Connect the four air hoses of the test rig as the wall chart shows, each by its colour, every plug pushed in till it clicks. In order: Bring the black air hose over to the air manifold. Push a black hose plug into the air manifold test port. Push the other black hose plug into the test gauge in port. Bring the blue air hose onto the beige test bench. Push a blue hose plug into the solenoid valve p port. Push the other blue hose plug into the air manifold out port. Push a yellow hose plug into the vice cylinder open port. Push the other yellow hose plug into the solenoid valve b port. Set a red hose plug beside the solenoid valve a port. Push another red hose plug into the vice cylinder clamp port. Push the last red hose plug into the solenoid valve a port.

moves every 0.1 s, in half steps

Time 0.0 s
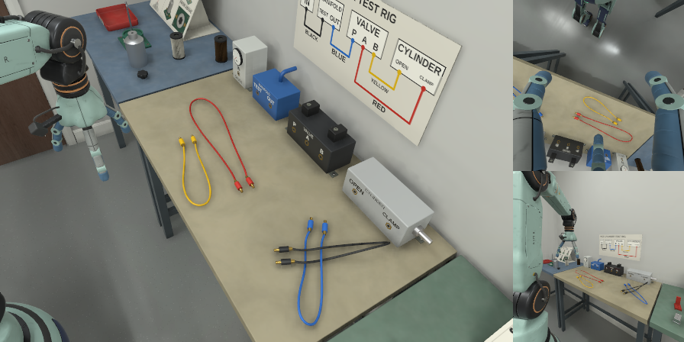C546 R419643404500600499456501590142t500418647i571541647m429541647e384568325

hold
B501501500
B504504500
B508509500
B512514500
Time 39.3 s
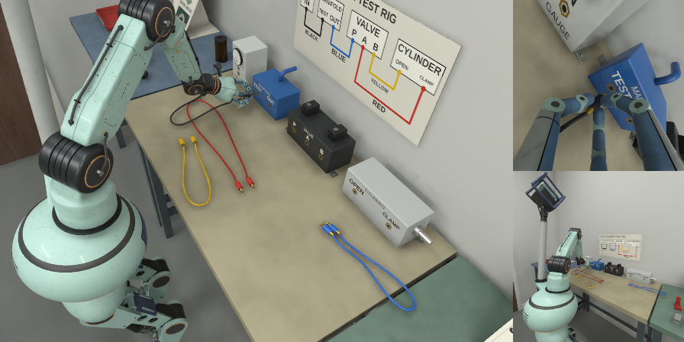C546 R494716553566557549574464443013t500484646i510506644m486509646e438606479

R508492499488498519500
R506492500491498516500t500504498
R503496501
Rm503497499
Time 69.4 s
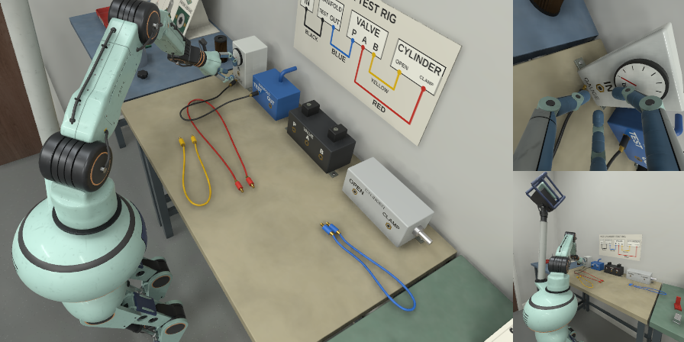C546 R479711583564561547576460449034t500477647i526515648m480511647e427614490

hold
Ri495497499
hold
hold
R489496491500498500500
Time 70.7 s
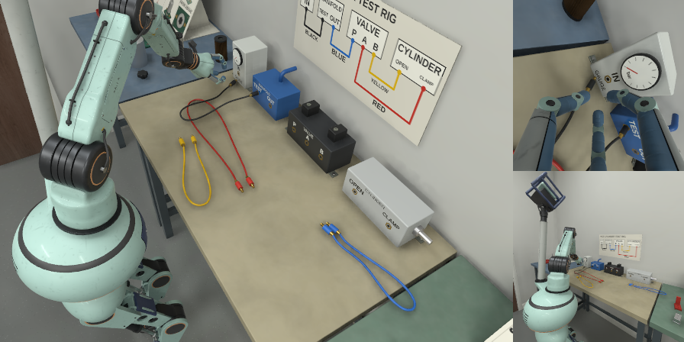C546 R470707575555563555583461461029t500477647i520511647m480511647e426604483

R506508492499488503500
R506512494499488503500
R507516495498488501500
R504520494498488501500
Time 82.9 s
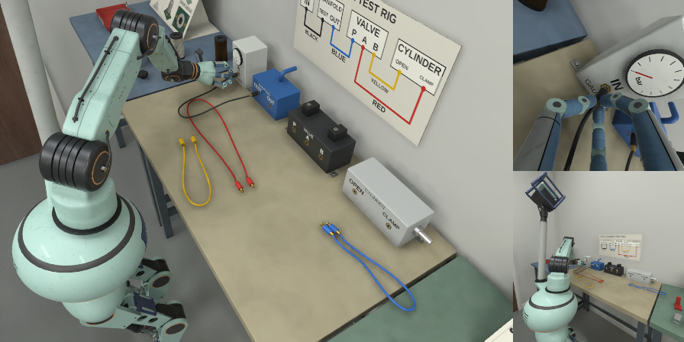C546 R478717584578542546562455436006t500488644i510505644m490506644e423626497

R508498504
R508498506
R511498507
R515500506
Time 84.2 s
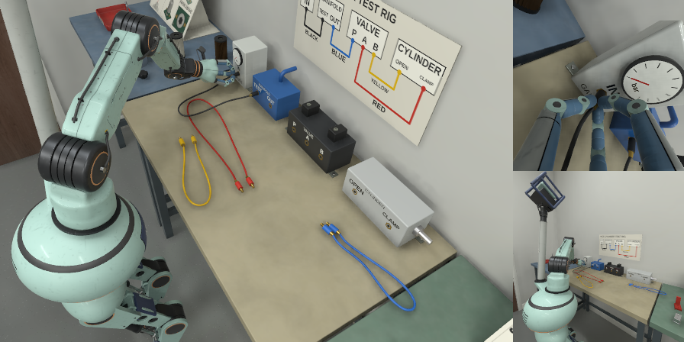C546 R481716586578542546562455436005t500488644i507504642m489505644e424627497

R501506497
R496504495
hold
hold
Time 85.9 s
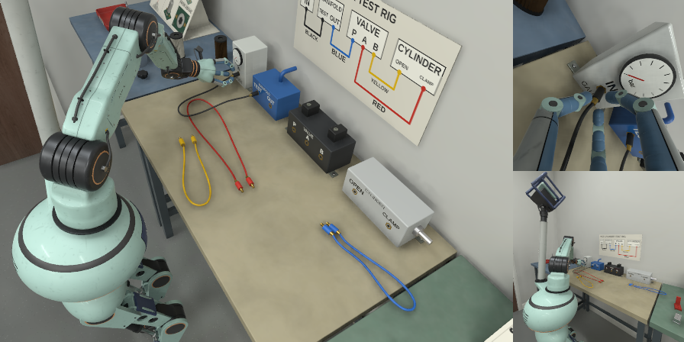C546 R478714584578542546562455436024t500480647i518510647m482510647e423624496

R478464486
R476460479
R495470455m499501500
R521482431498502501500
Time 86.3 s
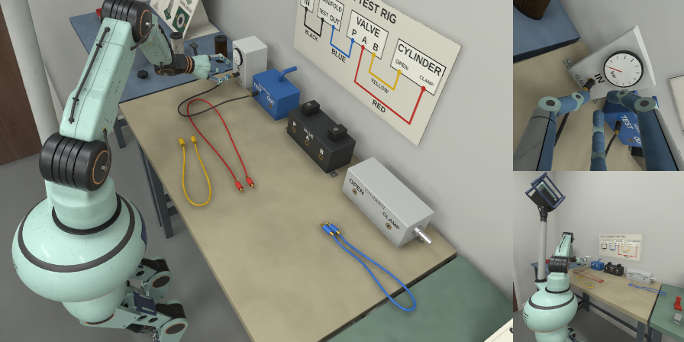C546 R476707577578542546562455436029t500477647i520511647m481511647e421615492

R538486415499502503500
R543488405499502503500
R542490403499502503500
R542490403497504503500
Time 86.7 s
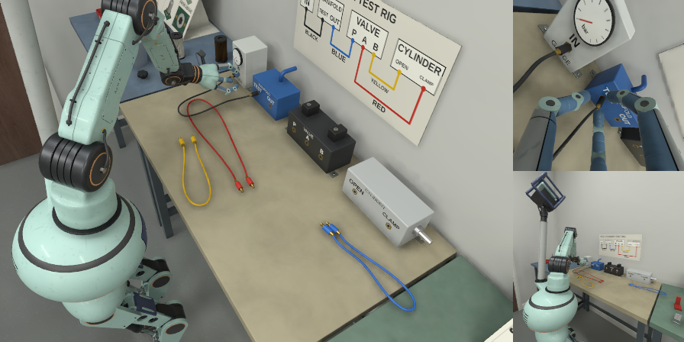C546 R483704559577544546563455436029t500477647i520511647m480511647e427604483

R544490402
R544490402
R544492402499502503500
R544492402497504503500
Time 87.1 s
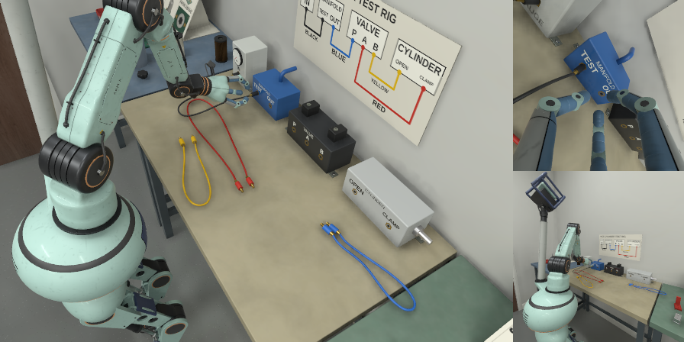C546 R494702534577546544563456436029t500477647i520511647m480511647e433595471

R547494403497504503500
R547494403
R545496404499502503500
R545496404497504503500
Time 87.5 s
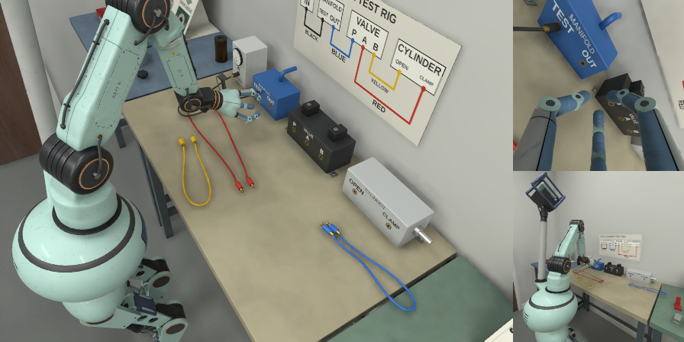C546 R504701513577549542563457435029t500477647i520511647m480511647e439590460

R547496403
R548496405499502503500
R548498405497502503500
R549498403
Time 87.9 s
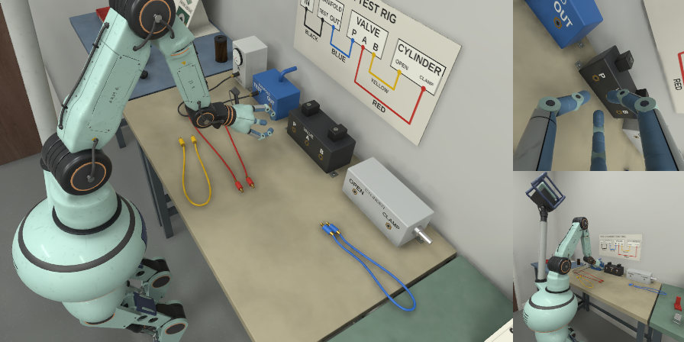C546 R514700492576551540563457435029t500477647i520511647m480511647e445586448

R547498403499504503500
R546498406499504503500
R547500403497502503500
R545500410497502503500
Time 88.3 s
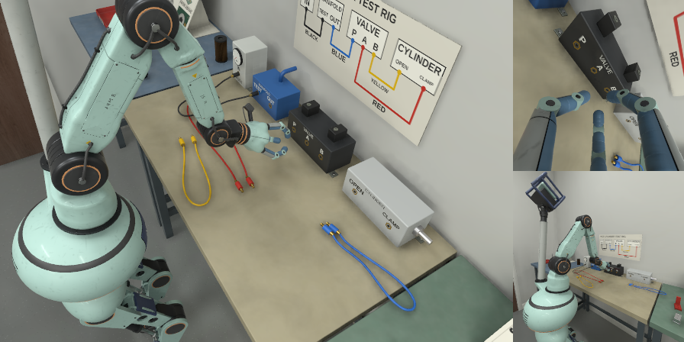C546 R524700471576553538563458435029t500477647i520511647m480511647e449585437

R529500443
R509500482
R500500500
hold
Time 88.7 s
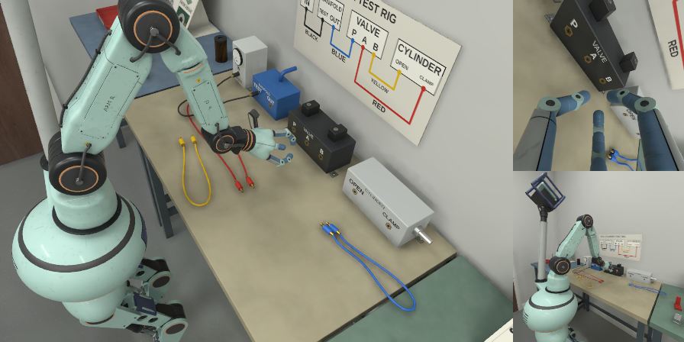C546 R526700466576554538563458435029t500477647i520511647m480511647e451584433

R504500492
R522500459
R539500423499502503500
R548502405
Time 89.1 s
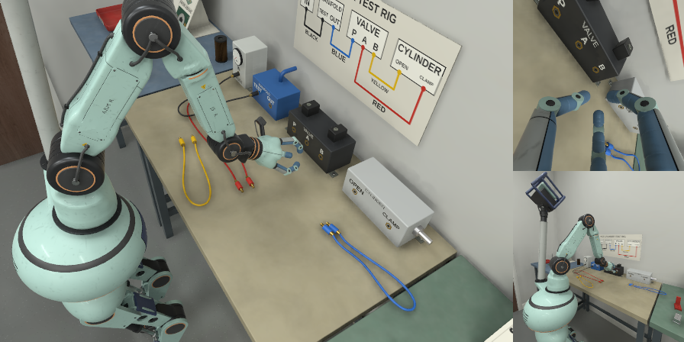C546 R532700455575554537563458434029t500477647i520511647m480511647e452585429

R548504401497502503500
R548504405497504503500
R548502405497504503500
R547504403
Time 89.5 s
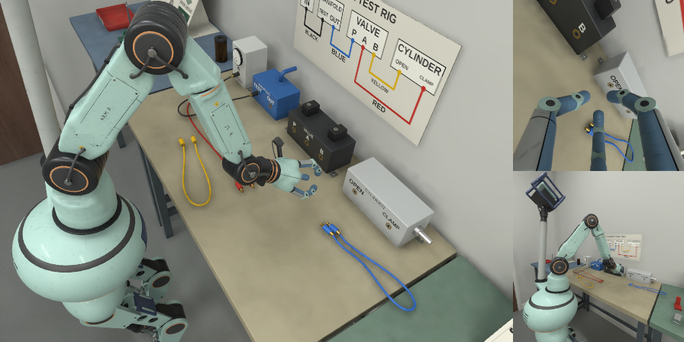C546 R542701434575557535563459434029t500477647i520511647m480511647e457586418

R549506403499502503500
R549506403499504504500
R548506405498504505500
R548506405
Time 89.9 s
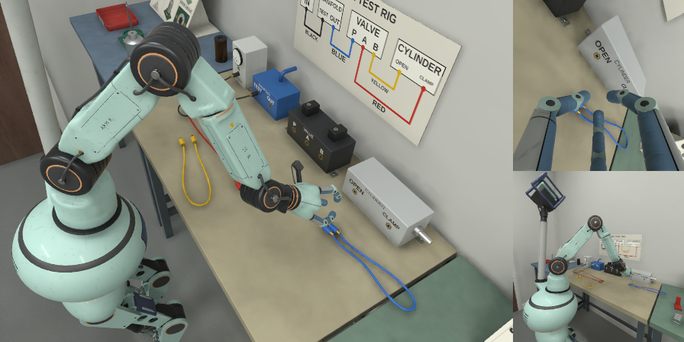C546 R553702413573559533563460433029t500477647i520511647m480511647e462591408

R548506405499502503500
R546508406497502503500
R546508406497504503500
R548510405
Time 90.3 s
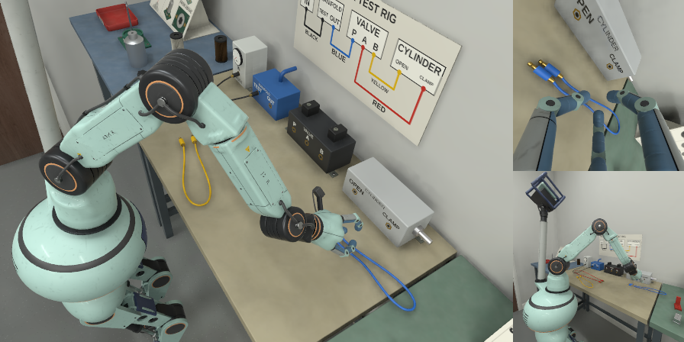C546 R563704392572561532563461433029t500477647i520511647m480511647e467597397

R548512405499502503500
R548512405499502503500
R548512407499504503500
R548514405497504503500
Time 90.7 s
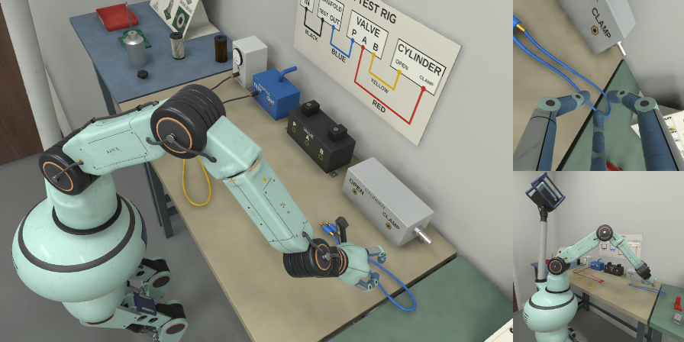C546 R574708371571564530563462432029t500477647i520511647m480511647e473608386

R546516408
R543518415498502501500
R537518424498504501500
R530514439
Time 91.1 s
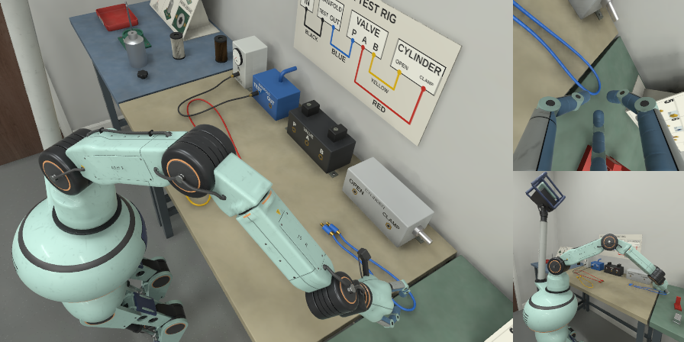C546 R582712353570565528562462432029t500477647i520511647m480511647e477621376

R521510457498502501500
R513506476
R506502492
R501502497
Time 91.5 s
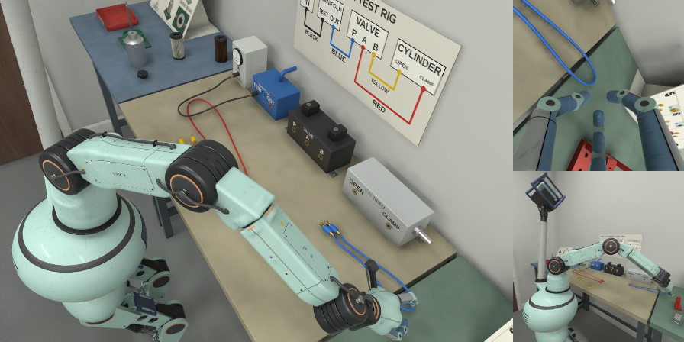C546 R585713348570566528562462432029t500477647i520511647m480511647e478627373

hold
hold
hold
hold
R517508511
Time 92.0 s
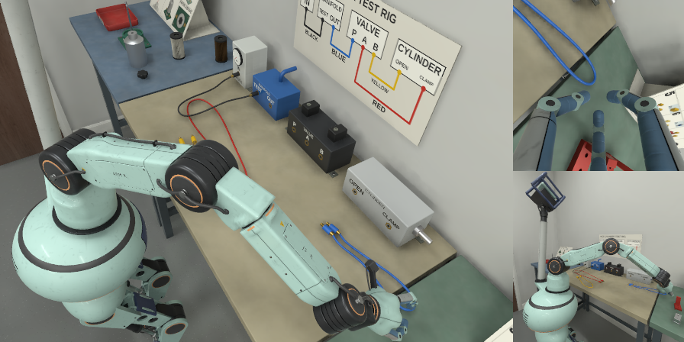C546 R585713348570566527562462432029t500477647i520511647m480511647e478628373

R534516524501500502500
R547524530499500504500
R548528530498502507500
R539530522498502505500
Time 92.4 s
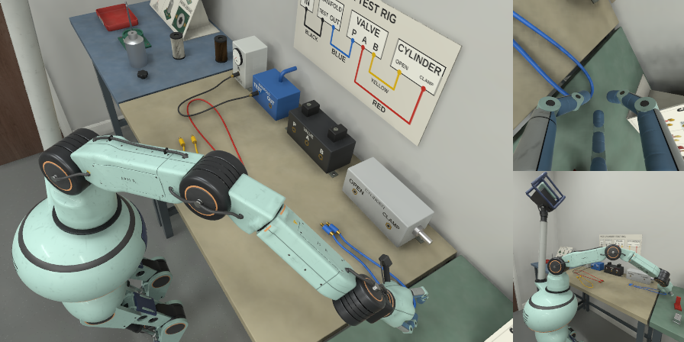C546 R594718354568568527563464432029t500477647i520511647m480511647e483637375

R528530514
R515528507498500501500
R505522502t500501500
R500518500t500504498i495497498m505497498
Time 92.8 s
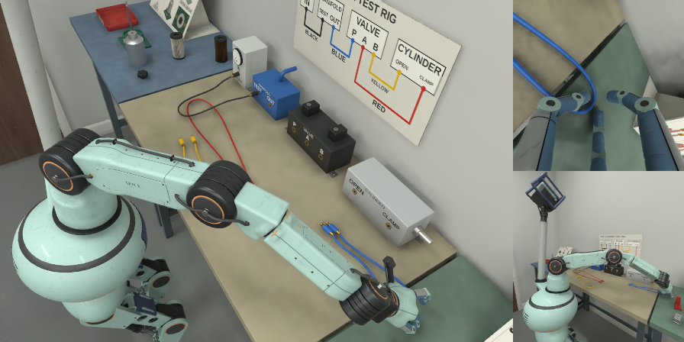C546 R597724356567569526564464432028t500479646i520511647m480511647e485644376

R500516500t500507497i491495496m509495496
R499518498t500509497i487493494m513493494
R499514498t500506498i489494495m510494495
R499512498t500503500m507495497
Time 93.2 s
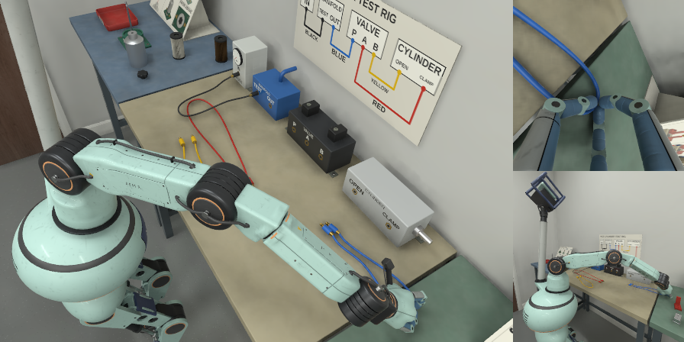C546 R597726356567569526564464432003t500490642i507504641m491506642e485645376

Rt500502500i496497498m505496498
hold
Rt500502500i497498499m506496497
hold
hold
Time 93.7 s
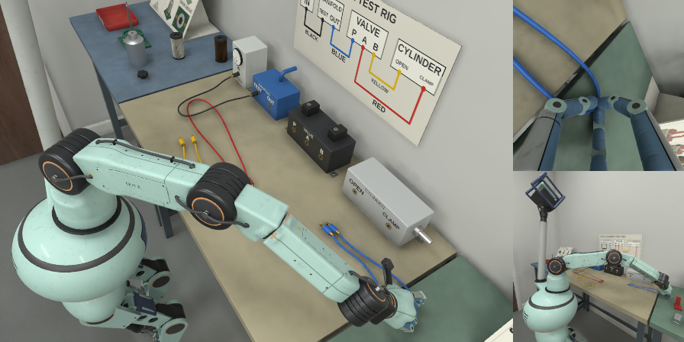C546 R597726356567569526564464432001t500491642i505503641m492506642e485646376

Rt500502500i497498499
Ri498499500m505496498
R501510497t500500501i499500501m504497499
Ri500500501m503497499
Rm503497499
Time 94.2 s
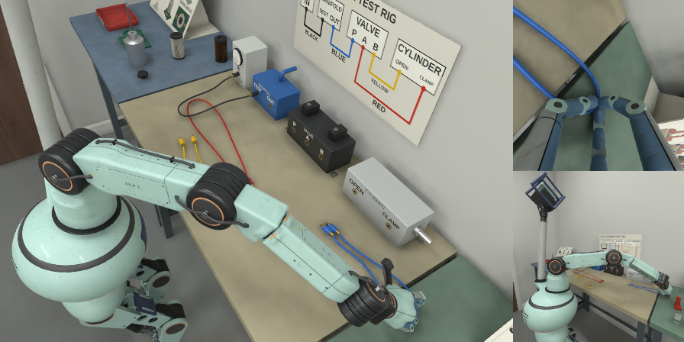C546 R597726356567569526564464432001t500491643i506504642m492506643e485646376

R502510499t500500501
R502506499i501500500m502498499
R502504499t500499501
R502498499
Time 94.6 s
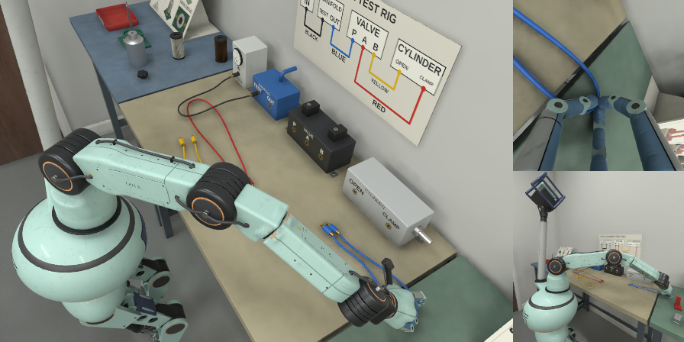C546 R597726356567569526564464432002t500490643i507504643m491506644e485645376

R502492499m502497500
R500482500501500497500
R497470499502500493500t500499501i502501502m500499500
R497462499504500492500t500499501i503502502
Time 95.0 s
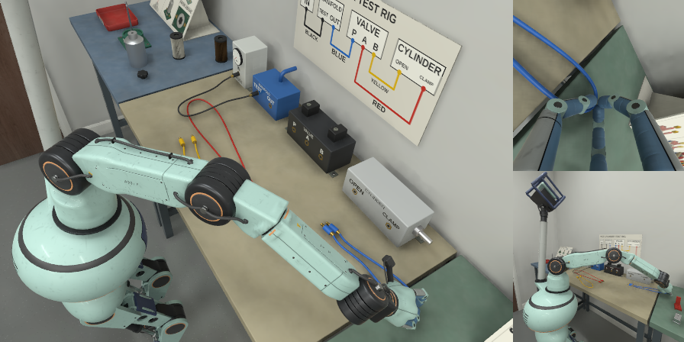C546 R597721356569567527562462431004t500488645i508504643m491505645e485642376

R500460500
R500472500501500497500i501501501
R500490500
R500498500t500502501i500500502m499500502
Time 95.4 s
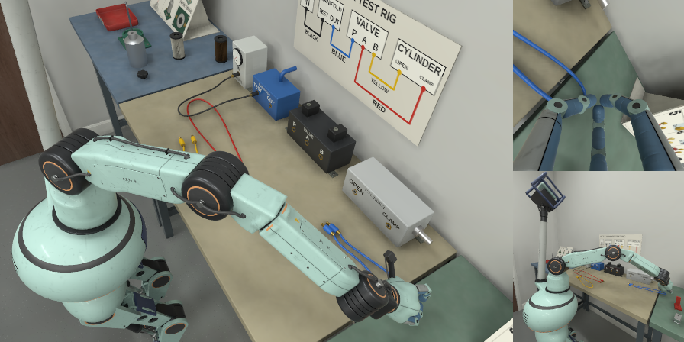C546 R597716356571565527562462431006t500488645i509506645m491505644e484638376

Ri499499502m500500503
Rt500503501i498499501
Rt500504501i496498501m503499501
Rt500504500i496497500m505498500
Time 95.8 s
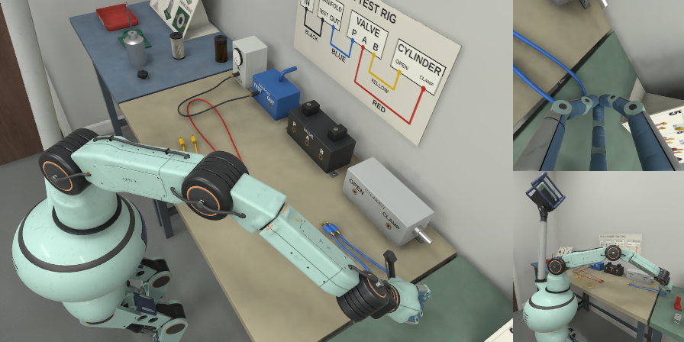C546 R597716356570565527562462431002t500492647i508505647m492505647e484638376

Rt500505500i496497500m505497500
Rt500503499i496498498m503498498
R499500503t500507497i491495495m508495495 B500499500
R498500505t500508496i490494494m509494494 B500498500
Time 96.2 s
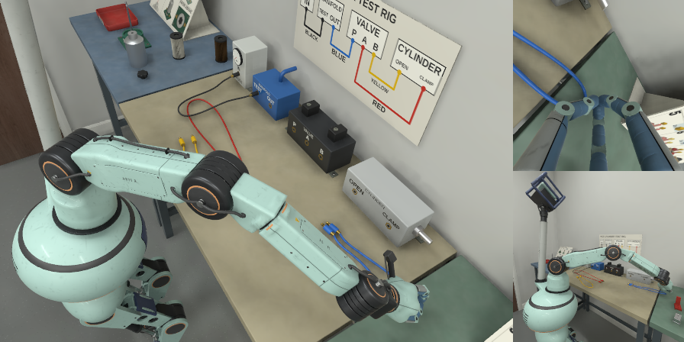C546 R597716356570566527562462431000t500493647i506504647m493504647e484638376

R498500505 B500496500
R494500508 B501495500
R493500511 B501494500
R492500513 B501492500
